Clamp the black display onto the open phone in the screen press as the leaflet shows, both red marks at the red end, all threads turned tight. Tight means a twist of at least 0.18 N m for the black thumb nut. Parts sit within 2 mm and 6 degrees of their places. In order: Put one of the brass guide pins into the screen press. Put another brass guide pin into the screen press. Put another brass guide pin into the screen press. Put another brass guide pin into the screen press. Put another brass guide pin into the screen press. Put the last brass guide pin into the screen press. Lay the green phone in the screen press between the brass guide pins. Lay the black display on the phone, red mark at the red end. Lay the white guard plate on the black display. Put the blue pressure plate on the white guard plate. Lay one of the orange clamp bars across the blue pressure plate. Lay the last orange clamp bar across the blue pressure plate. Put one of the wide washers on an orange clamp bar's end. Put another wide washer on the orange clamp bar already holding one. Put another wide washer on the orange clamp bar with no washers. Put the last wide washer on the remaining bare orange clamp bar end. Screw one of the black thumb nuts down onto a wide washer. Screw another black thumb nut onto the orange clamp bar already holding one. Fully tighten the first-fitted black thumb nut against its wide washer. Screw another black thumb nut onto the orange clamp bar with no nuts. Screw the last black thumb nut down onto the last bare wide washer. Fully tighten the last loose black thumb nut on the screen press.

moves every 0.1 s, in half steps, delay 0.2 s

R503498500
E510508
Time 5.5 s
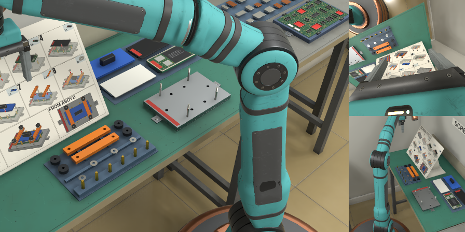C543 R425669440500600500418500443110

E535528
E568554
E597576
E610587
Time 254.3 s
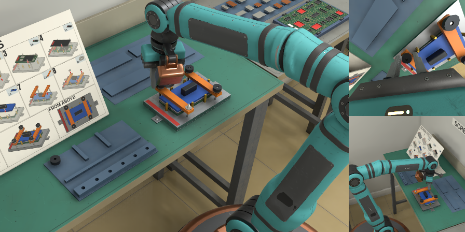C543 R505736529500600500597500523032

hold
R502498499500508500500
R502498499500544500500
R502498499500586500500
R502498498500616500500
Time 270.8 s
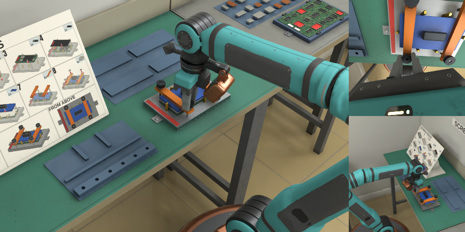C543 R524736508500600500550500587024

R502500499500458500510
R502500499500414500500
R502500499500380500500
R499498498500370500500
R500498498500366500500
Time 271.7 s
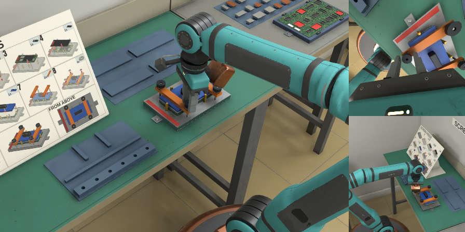C543 R524736508500600500457500590034

R501498499500366500500
R502498499500366500500
R502498499500366500500
R500498500500366500500
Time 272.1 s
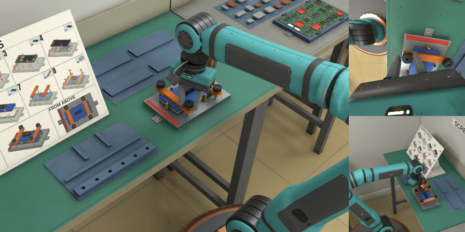C543 R524736508500600500406500533034

R500498498502366500500
R500498498502366500500
R501498498500366500500
R500498500500368500500
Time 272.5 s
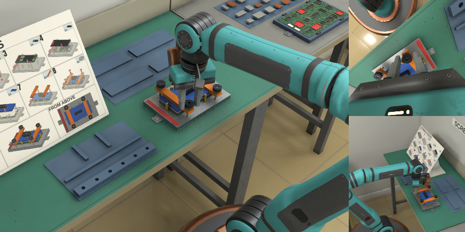C543 R524736508500600500410500457034

R500500500500368500500
R500500500500366500500
R502498499500366500500
R500498500500366500500
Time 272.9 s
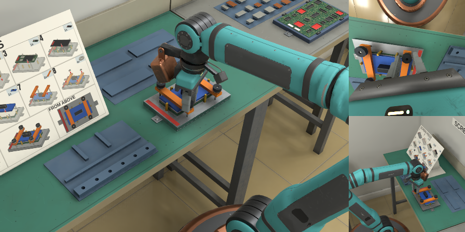C543 R524736508500600500466500406034

R500498498500366500500
R500498498500366500500
R501498498498366499500
R500498500498366499500
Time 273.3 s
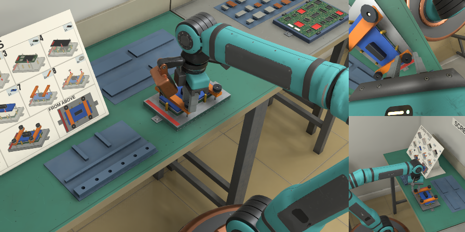C543 R524736508500600501543501410034

R500500500500366500500
R500500500500366500500
R502498499500374500500
R500498500500410500500
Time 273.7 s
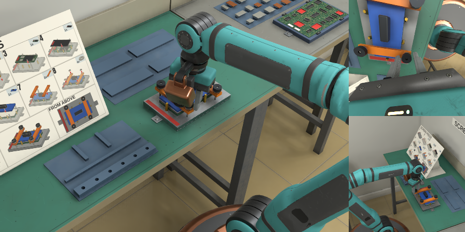C543 R524735508500600500594500467034

hold
hold
R500498498500496498485
hold
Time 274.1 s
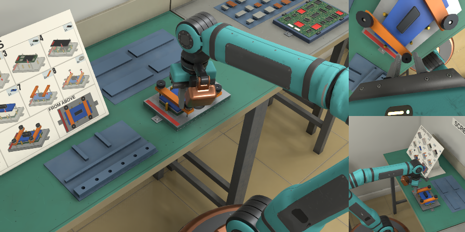C543 R524735508499600500597501524034

hold
hold
R502500499500508500500
R502500499500544500500
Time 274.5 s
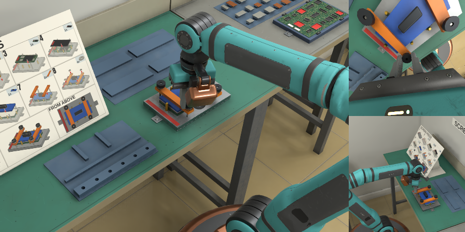C543 R524735508500600500597500526024

R502500499500586500500
R502500500500618500500
R502500500500630500500
R502500500500634500500
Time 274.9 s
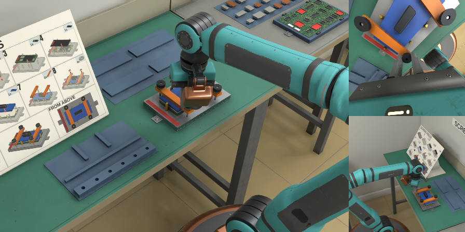C543 R524735508500600500600500505024

R502500499500634500500
R502500499500636500500
R503500500500636500500
R503500500500636500500
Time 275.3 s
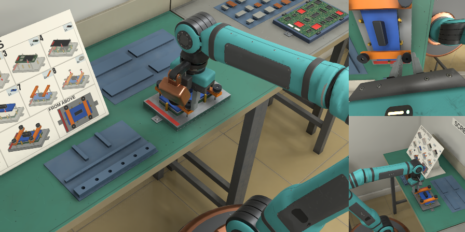C543 R524736508500600500576500435024

R503500499500634500500
R502500499500634500500
R502500498500634500500
R504500498500636500500
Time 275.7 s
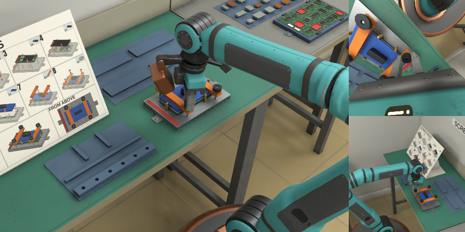C543 R524736508500600500507500400024

R504500499500636500500
R503500498500636500500
R503500497500636500500
R502500497500636500500
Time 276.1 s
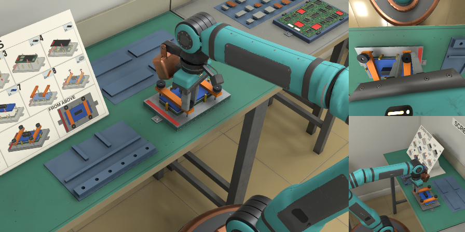C543 R524736508500600500435500424024

R504500497500636500500
R503500497500634500500
R502500498500634500500
R502500498500634500500
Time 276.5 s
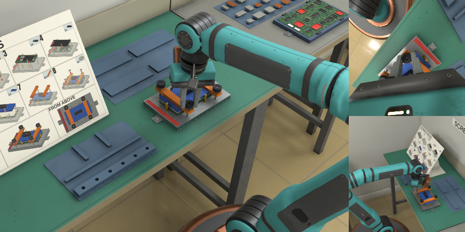C543 R524736508500600500400500493024

R501500497500636500500
R501500497500636500500
R502498499500636500500
R501500498500634500500
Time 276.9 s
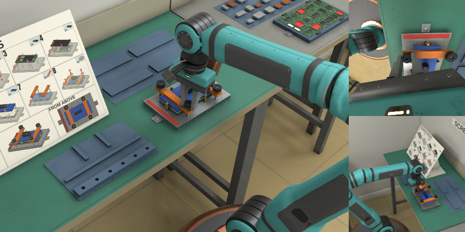C543 R524736508500600500424500565024

R501500498500634500500
R501500498500634500500
R502500498500626500500
R502500498500590500500
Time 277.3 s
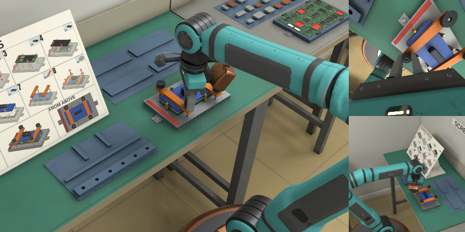C543 R524736508500600500493500600024

R502498499500548500500
hold
hold
hold
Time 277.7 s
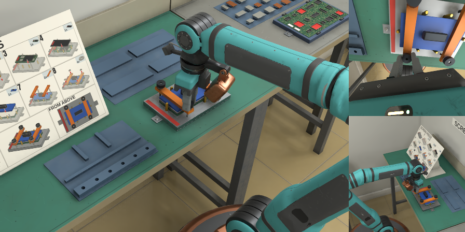C543 R524736508500600500549500587024

hold
R502498499500456500510
R502498499500412500500
R502500499500380500500
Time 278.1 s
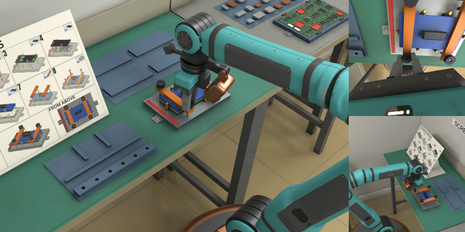C543 R524736508500600500550500587024

R499500498500370500500
R500500498500366500500
R500498500500366500500
R500498500500366500500
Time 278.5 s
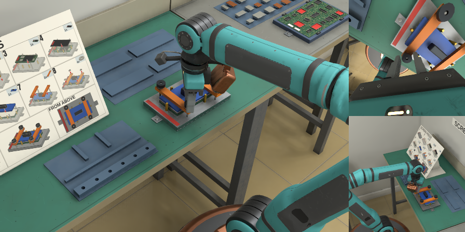C543 R525736508500600500485500599034

R500498500500366500500
R501498498500366500500
R501498499500366500500
R500498500500366500500
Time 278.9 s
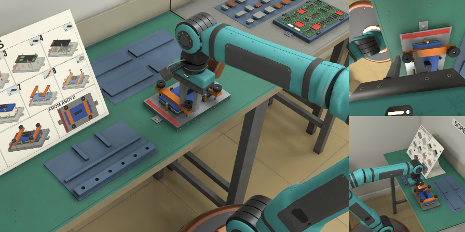C543 R525736508500600500419500559034

R500498500501366502500
R500500500500366502500
R500500498500366500500
R501498498500366500500
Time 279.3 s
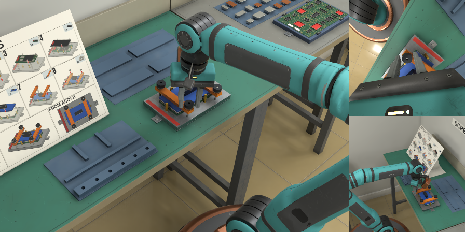C543 R524736508500600500401500485034

R501498498500368500500
R501498498500368500500
R500498500500366500500
R500498500500366500500
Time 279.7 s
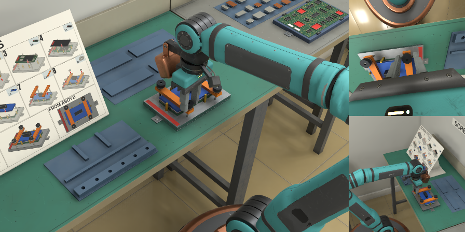C543 R525736508500600500441500420034

R500498500500366500500
R500500500500366500500
R500500500500366500500
R500500500500366500500
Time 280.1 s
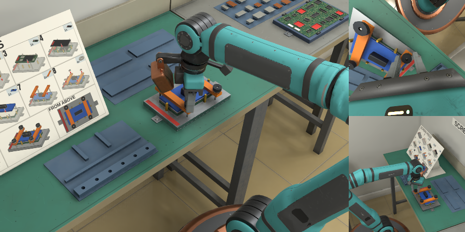C543 R525736508500600500515500401034

R501498498500366500500
R501498498500366500500
R501498499500366500500
R500498500499368498500
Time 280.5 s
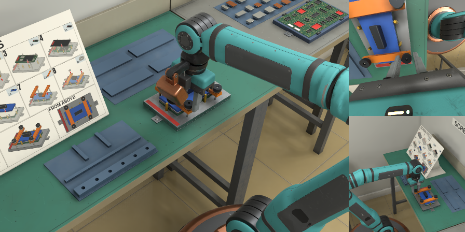C543 R525736508500600501581501441034

R500498500499374498500
R500498500500410500500
R500500498500452500500
hold
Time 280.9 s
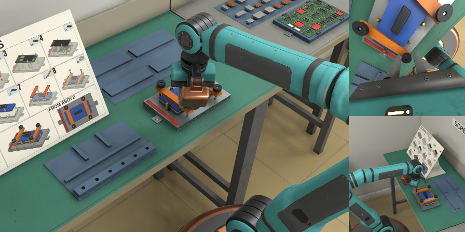C543 R525736508500600500599500512034

R500500500500496500485
R500498500
hold
hold
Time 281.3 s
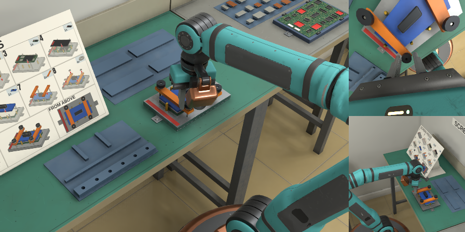C543 R524736508500600500597500526024

R502498501500508500500
R502498501500544500500
R502498500500586500500
R502498500500618500500
R502498500500630500500
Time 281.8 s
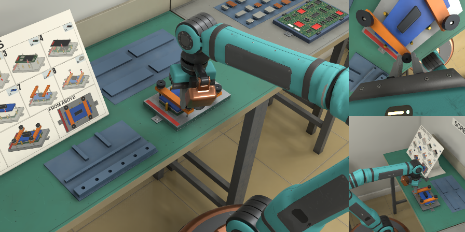C543 R524736508499600500598501519024

R502498500500634500500
R502498499500634500500
R502498499499636498500
R503498500499636498500
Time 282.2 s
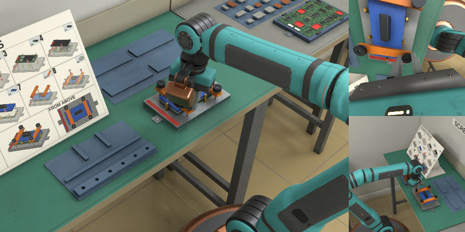C543 R524736508499600500587501451024

R503498500500636500500
R503498499500636500500
R502498499500636500500
R504498498500634500500
